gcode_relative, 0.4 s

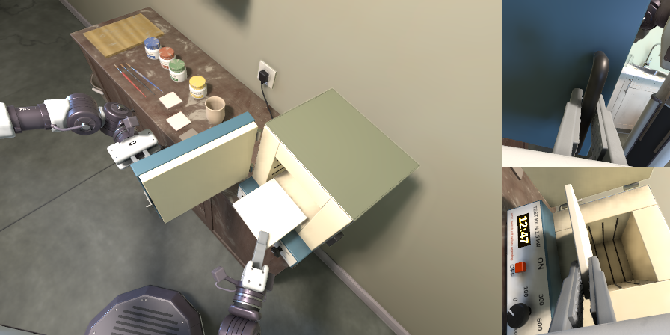R 401 -356 176, 100 -6 -1, 0 -1 100, 9. L 444 -77 230, -65 -76 0, -76 65 0, 13. Camera 199 -294 798, 51 1 -86, 19 -98 11

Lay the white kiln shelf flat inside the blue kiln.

T1 G91 G1 X42.7 Y-39.3 Z-1.9 A0.0 B0.0 C0.0 S0.0
T2 G91 G1 X0.0 Y0.0 Z0.0 A0.0 B0.0 C0.0 S0.4
